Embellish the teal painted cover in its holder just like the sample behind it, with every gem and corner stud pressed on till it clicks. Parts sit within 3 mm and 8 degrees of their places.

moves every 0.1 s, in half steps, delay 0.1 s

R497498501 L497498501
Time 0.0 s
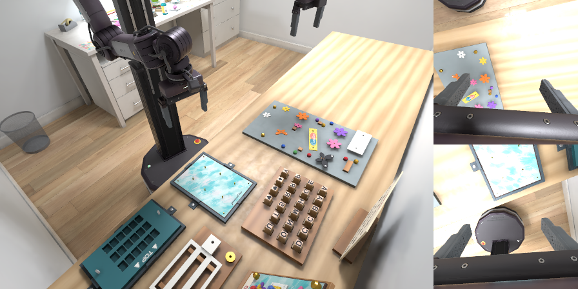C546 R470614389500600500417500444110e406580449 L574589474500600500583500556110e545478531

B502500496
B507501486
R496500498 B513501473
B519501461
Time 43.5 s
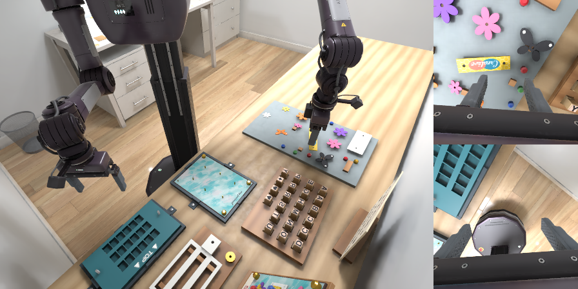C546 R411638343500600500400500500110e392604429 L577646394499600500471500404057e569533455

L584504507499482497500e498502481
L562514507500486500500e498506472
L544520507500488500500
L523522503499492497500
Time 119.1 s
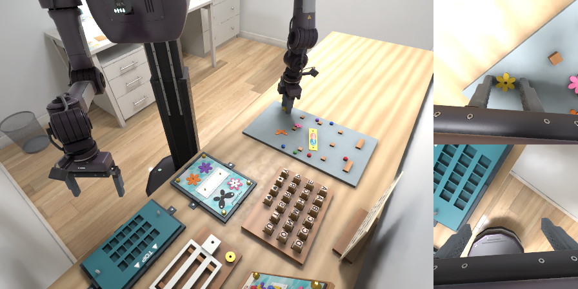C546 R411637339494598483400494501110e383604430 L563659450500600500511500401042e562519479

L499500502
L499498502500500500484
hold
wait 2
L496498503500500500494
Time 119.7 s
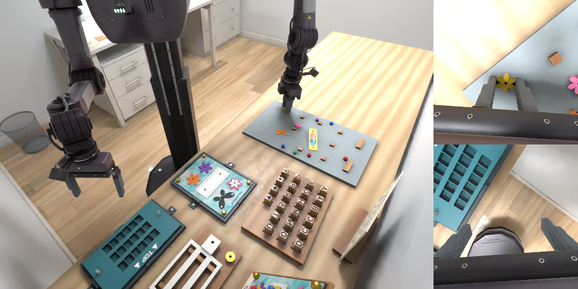C546 R411637339494598483400494501110e383604430 L563659450500600500511500401030e562519479

hold
L499498502
hold
hold
L497478501
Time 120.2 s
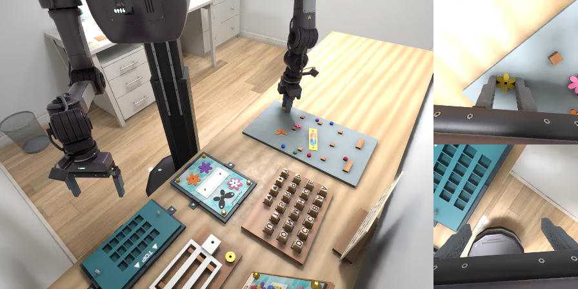C546 R411637339494598483400494501110e383604430 L563659450500600500511500401029e562519479

L495458497
L478448482500502500500
L460446459500506500500
L443460435500508500500
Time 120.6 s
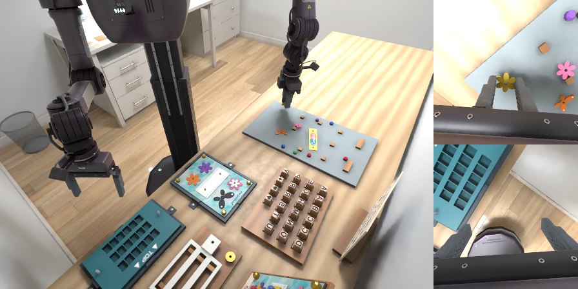C546 R411637339494598483400494501110e383604430 L559648445500600500509500400029e559513483

L430478417500508500500e520528474
L425490408500506500500
L425496406500508500500
L423500409500508500500
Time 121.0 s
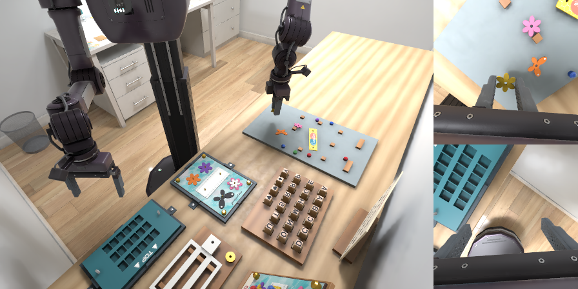C546 R411637338494598483400494501110e383604430 L543645425500600500503500400029e565522473

L425498408500508500500
L425498408500508500500
L422498411500506500500
L412498422500506500500
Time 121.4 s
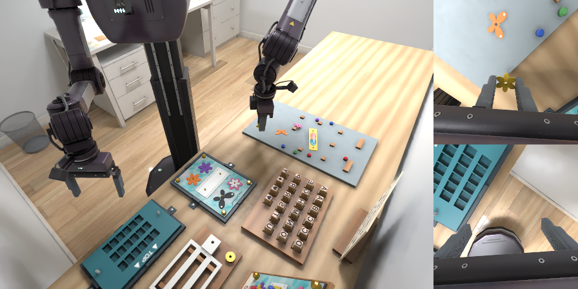C546 R411637338494598483400494501110e383604430 L526645405500600500498500400029e569534449

L405498431500508500500
L399498438498508499500
L398498441500508500500e458538380
L398500444500508500500e445532382
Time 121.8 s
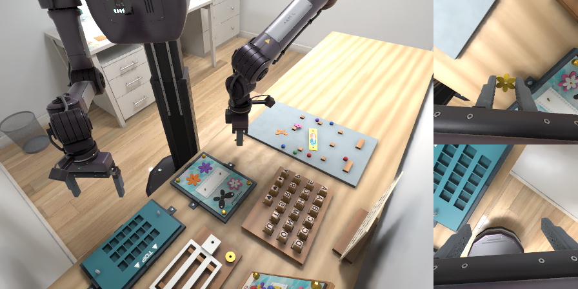C546 R411637339494598483400494501110e383604430 L505645390500600500492501400029e562544423

L401502443500508500500
L410506452500506500500
L426512460499506502500
L447524471
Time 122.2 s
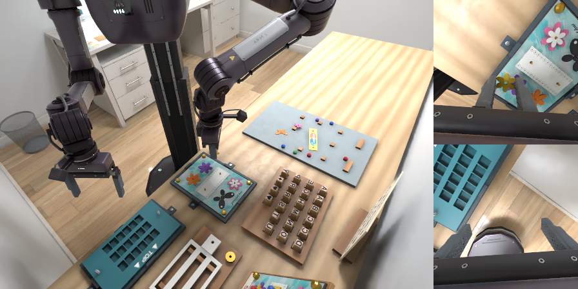C546 R411637338494598483400494501110e383604430 L485647378500600501487501401029e549551404

L466532483498504499500
L483532494
L494524499
L499514502
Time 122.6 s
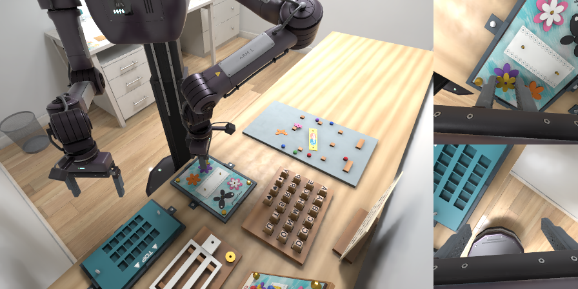C546 R411637339494598483400494501110e383604430 L481654376500600500485500401029e543555400

hold
hold
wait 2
L499502502
L499506502500502500500
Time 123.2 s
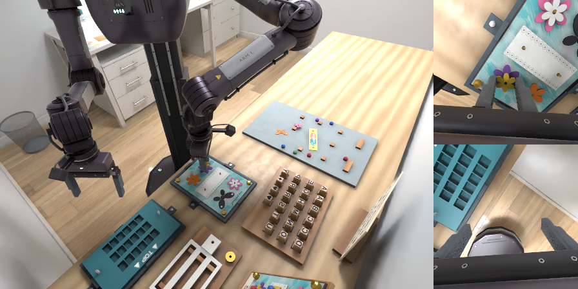C546 R411637339494598483400494501110e383604430 L481655376500600500485500401029e543555400

L499508502
L499508502
L499510502
hold
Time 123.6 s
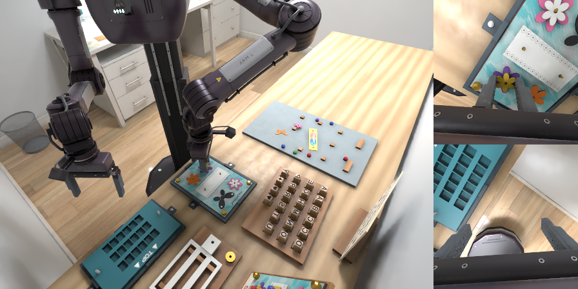C546 R411637339494598483400494501110e383604430 L481657376500600500484500401029e543556400

L498502504
hold
hold
hold
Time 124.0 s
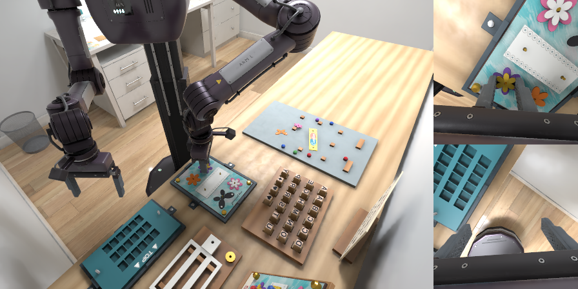C546 R411637339494598483400494501110e383604430 L481658376500600500484500401029e543557400

L499498502500500500510
L499498502500500500509
hold
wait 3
L499488502500498500500
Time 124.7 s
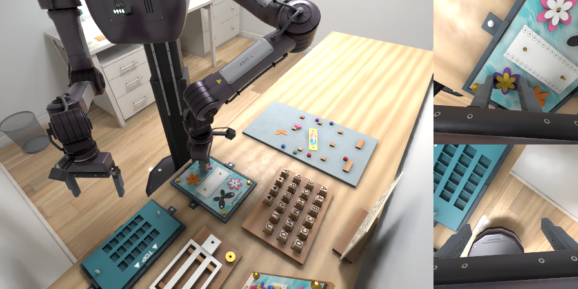C546 R411637339494598483400494501110e383604430 L481658376500600500484500401038e543556400

L501466503500496500500
L519450512500492500500e523472512
L549446527500484500500e547462535
L577458543500478500508
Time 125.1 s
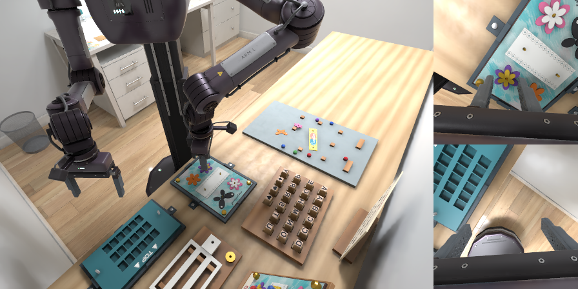C546 R411637338494598483400494501110e383604430 L484650377500600500489500401038e549551404

L598476554500474500500
L611490561500472500500
L614496562500470500500
L613498560500470500500
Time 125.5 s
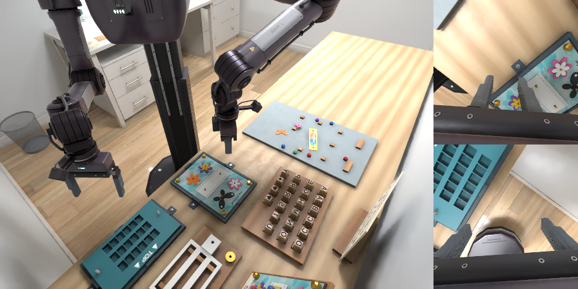C546 R411637339494598483400494501110e383604430 L507645389500600500510500400046e565543429

L611500561500472500500
L611500561500472500500
L611498561501472498500
L611498561501472498500
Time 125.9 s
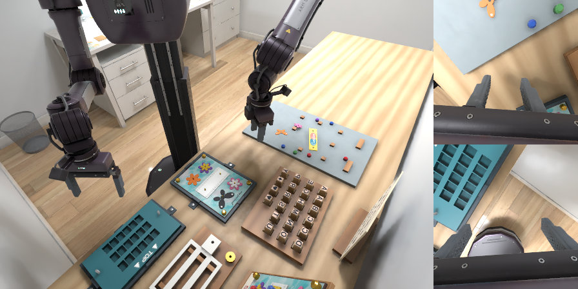C546 R411637339494598483400494501110e383604430 L532645402500600500532500405046e569532454

L611500559500472500500e491464580
L603500557500474500500
L593502552500476500500
L578508544500480500500
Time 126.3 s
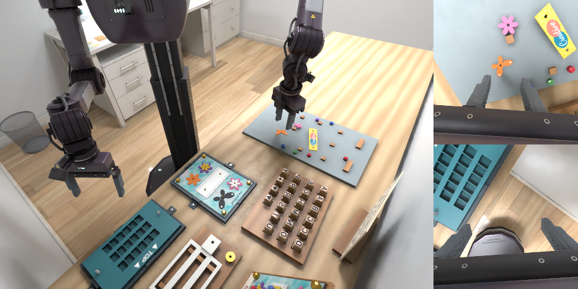C546 R411637339494598483400494501110e383604430 L556646415500600500551500414046e566524469

L560516533500484500500
L537522521500488500500
L515526510501492498500
L502520505
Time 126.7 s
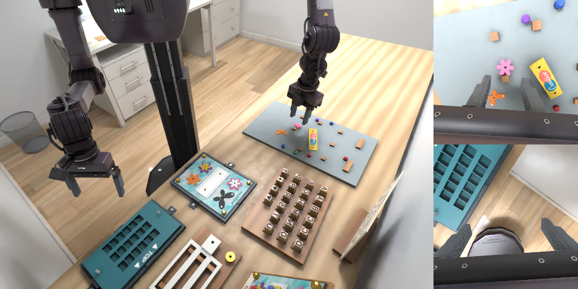C546 R411637339494598483400494501110e383604430 L568650421499600500560501420046e566524469

L497508501
L496500503498500499500
hold
hold
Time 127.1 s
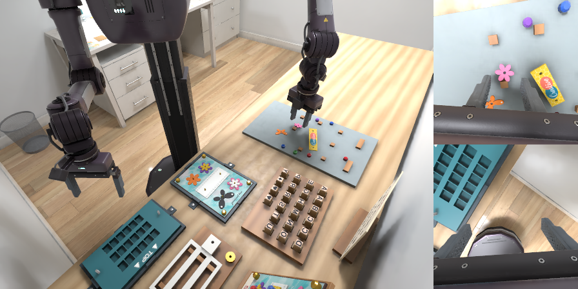C546 R411637338494598483400494501110e383604430 L568652421500600500561500421046e566524469

L501502503491500513500
L505504507483500525500e495498520
L509502513480500530500e495500520
L505502512481500528500e497502510
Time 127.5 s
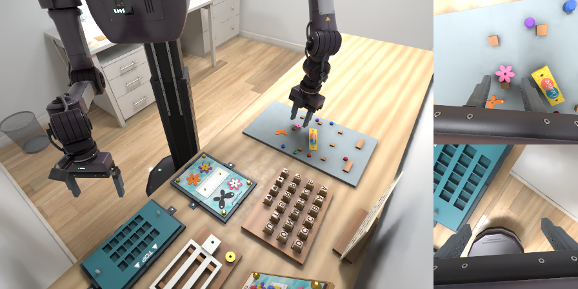C546 R411637338494598483400494501110e383604430 L569653422488599492561501421046e565523472

L502508505487500516500
L496516500
L493516496
L494514499
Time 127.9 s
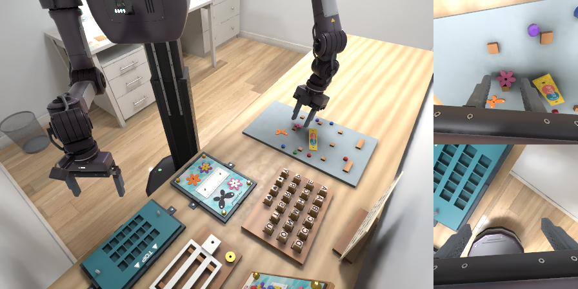C546 R411637339494598483400494501110e383604430 L569656423477596485561502421046e566525471

L497510501
L497506501
hold
hold
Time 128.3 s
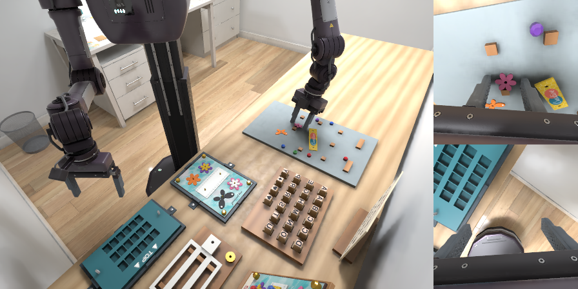C546 R411637339494598483400494501110e383604430 L569658422477596485561502421046e566526469

L499498502500500500483
hold
hold
hold
hold
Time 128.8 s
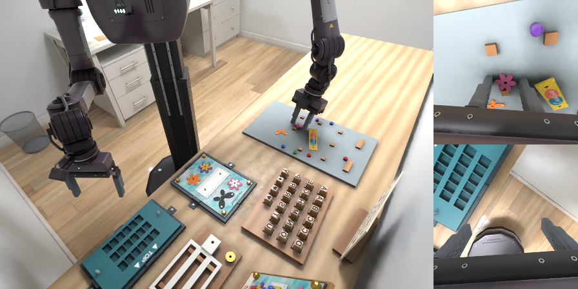C546 R411637339494598483400494501110e383604430 L569658422477596485561502421033e566526469

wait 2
L496498503500500500495
hold
L499498502
hold
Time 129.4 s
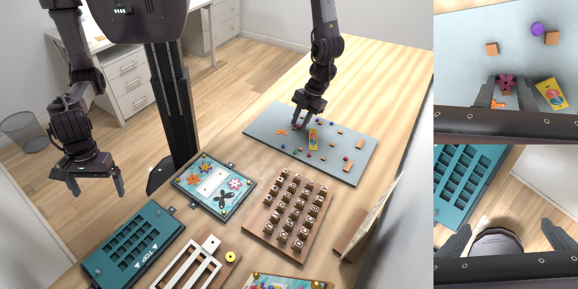C546 R411637339494598483400494501110e383604430 L569658422477596485561502421033e566526469

hold
hold
L497488501
L497480501501500498500
L498478504509500487500
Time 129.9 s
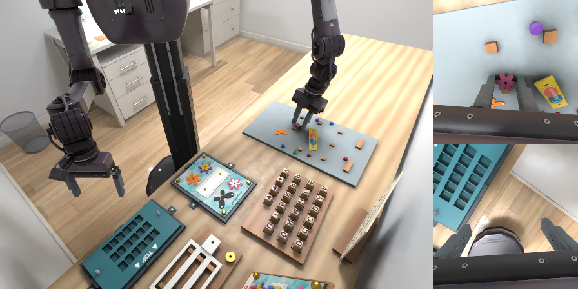C546 R411637339494598483400494501110e383604430 L569656422478596485561502421033e566525470

L496480503516500477500
L497480501519502472500
L499482502519502472500
L499488502512500481500
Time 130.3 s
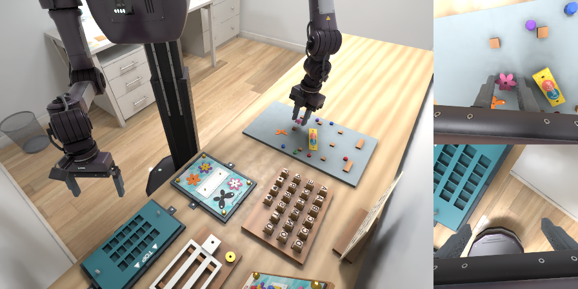C546 R411637339494598483400494501110e383604430 L568652422497600499560501420033e566523470

hold
hold
hold
L492480498
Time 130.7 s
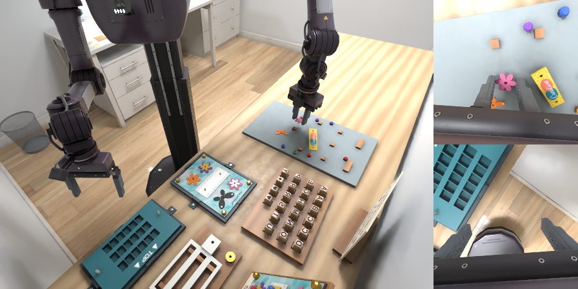C546 R411637339494598483400494501110e383604430 L569651423500600500561500420033e566523470

L482464491500502500500
L452470476500504500500
L422482458500506500500
L403492444500508500500
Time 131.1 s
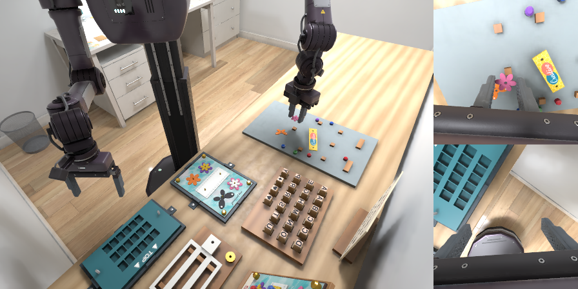C546 R411637339494598483400494501110e383604430 L559646417500600500558500419033e566523469

L391496436500510500500
L388498434500510500500
L390498438500508500500
L388498438500508500500
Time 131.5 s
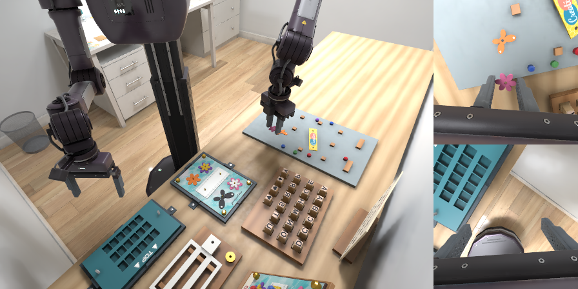C546 R411637338494598483400494501110e383604430 L535645402500600500552500415033e569532452

L389498437500508500500
L389498437500510500500e477544378
L389498437500510500500e461538373
L390498435500508500500e450538378
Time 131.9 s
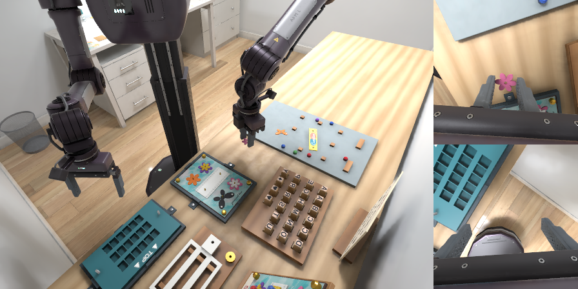C546 R411637338494598483400494501110e383604430 L510645387500600500546500411033e564543426

L388498438500508500500e437536385
L390498438500510500500e428532394
L392500438500510500500e419528403
L402506446499508502500e420520419
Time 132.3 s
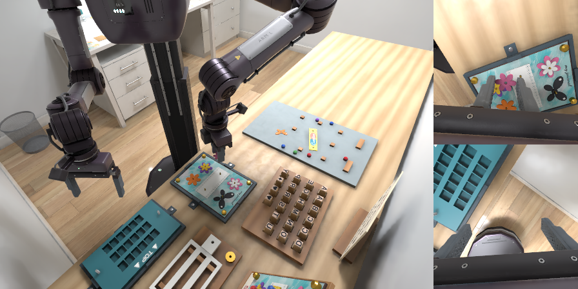C546 R411637339494598483400494501110e383604430 L486646373500600501540501408033e548550402

L414510454497506501500
L437522466498506499500
L457534478
L479534492499502502500
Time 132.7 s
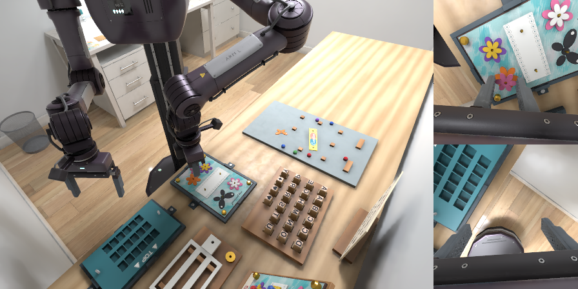C546 R411637339494598483400494501110e383604430 L471651365500600501536500407033e534554392

L494528499
L502514501
L501504503
hold
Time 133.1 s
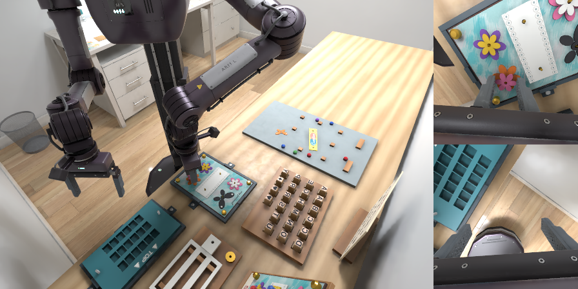C546 R411637339494598483400494501110e383604430 L471655364499600500536500407033e533556392

hold
hold
L499500502500502500500
L501504503
L501506503
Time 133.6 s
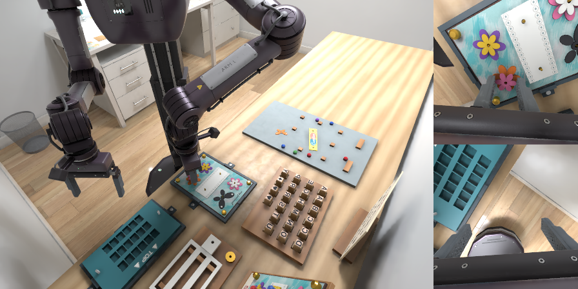C546 R411637339494598483400494501110e383604430 L471655364499600500535500406033e533556392

L500508500
L499510502
L499508502
L499504502
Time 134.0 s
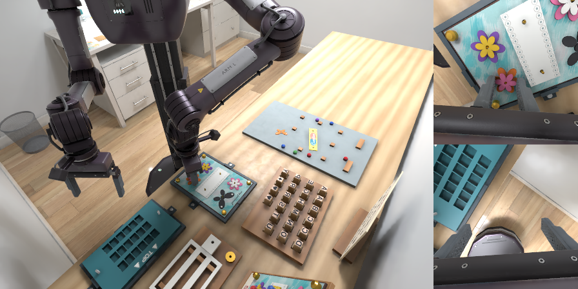C546 R411637339494598483400494501110e383604430 L471658364499600500535500406033e532557392

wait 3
L499498502500500500510
L499498502500500500509
hold
hold
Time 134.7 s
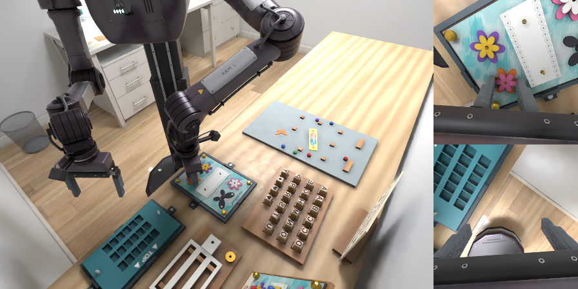C546 R411637339494598483400494501110e383604430 L471658364499600500535500406037e532558392

hold
hold
L499488502498502499500
L501468503498506499500
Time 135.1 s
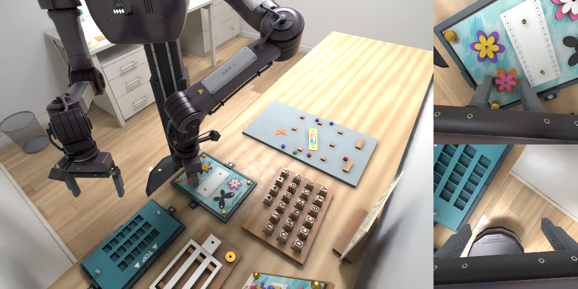C546 R411637339494598483400494501110e383604430 L471657364500600500534500406042e533557392

L516454508500518500500
L545448518500534500500
L572456530500548500500
L594472536501556498500
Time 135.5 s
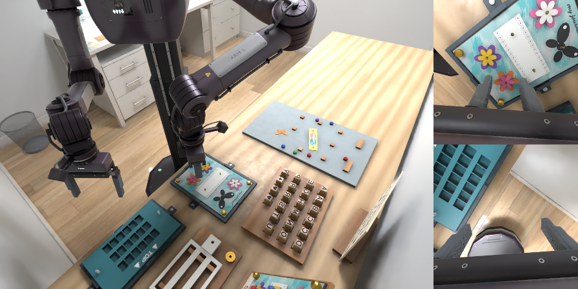C546 R411637338494598483400495501110e383604430 L480647368500600500511500401042e543550397

L603486539501558498500e571462563
L605494540500558500500
L605498540500560500500
L605500540500560500500
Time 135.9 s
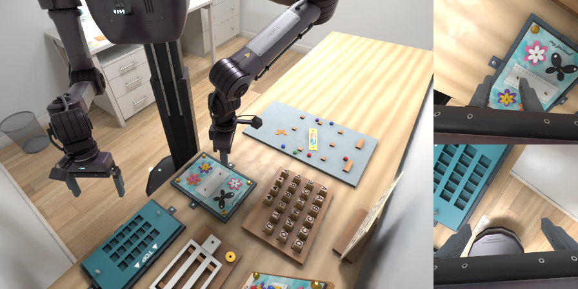C546 R411637339494598483400494501110e383604430 L504645376500600500466500406042e558543414

L605500540500560500500
L607498541500560500500
L607498541501560498500
L605498540499560497500
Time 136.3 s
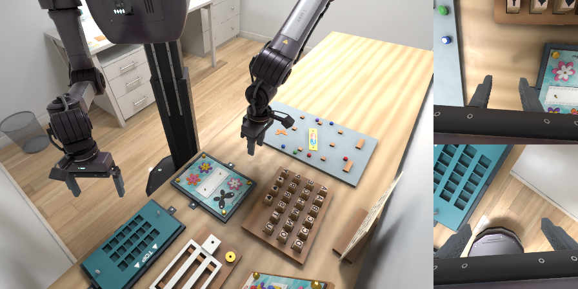C546 R411637339494598483400494501110e383604430 L528645385500600500428500431042e567538435

L604500542498560499500
L605500540500560500500
L605498540500560500500
L605498540500560500500
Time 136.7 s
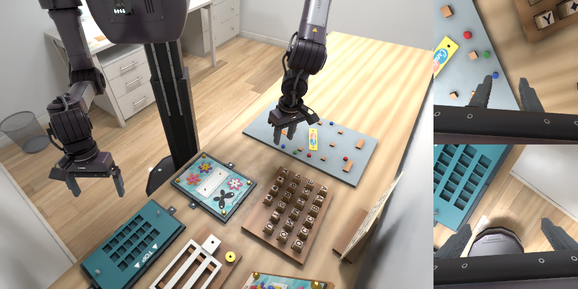C546 R411637339494598483400494501110e383604430 L552645393500600500405500470042e569533452

L600500537500558500500
L588502534498552499500
L572508530499544497500e501500516
L556516522501538498500e500504500
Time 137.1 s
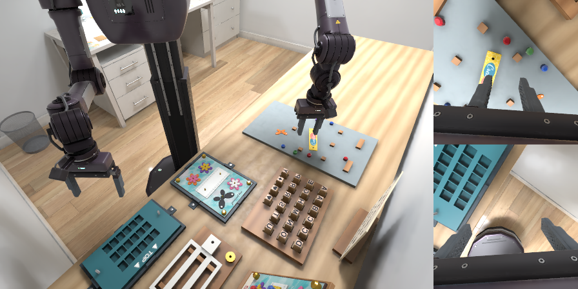C546 R411637339494598483400494501110e383604430 L572647401500600500400500509042e568531460

L536522514500526500500e502504487
L512526506500514500500e502504483
L500520504e502506483
L496506503498502499500e502502492
